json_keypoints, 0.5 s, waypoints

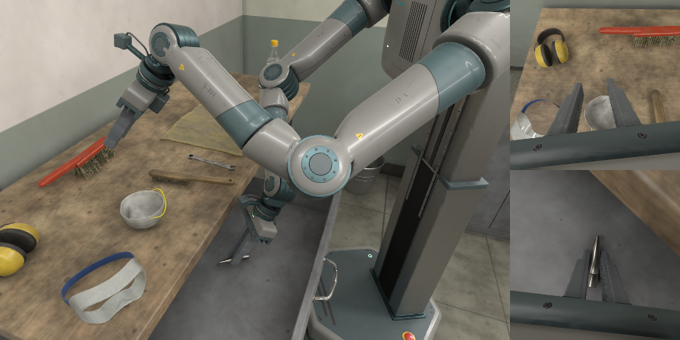R 571 189 776, 49 10 -87, 20 -98 0, 17. L 820 156 1158, 61 -14 -78, -22 -98 0, 39. Camera 580 838 1532, -8 -81 -58, -100 9 1
{"right": {"points": [512.4, 177.0, 879.7, 567.3, 207.1, 775.7, 574.8, 170.8, 775.7]}, "left": {"points": [747.7, 172.1, 1252.1, 813.8, 126.9, 1157.9, 826.9, 184.9, 1158.0]}}

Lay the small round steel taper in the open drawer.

{"right": {"points": [514.8, 175.3, 870.0, 567.4, 216.7, 766.1, 579.5, 157.9, 766.0]}, "left": {"points": [747.6, 172.0, 1252.2, 813.7, 126.9, 1157.9, 826.8, 184.9, 1158.1]}}
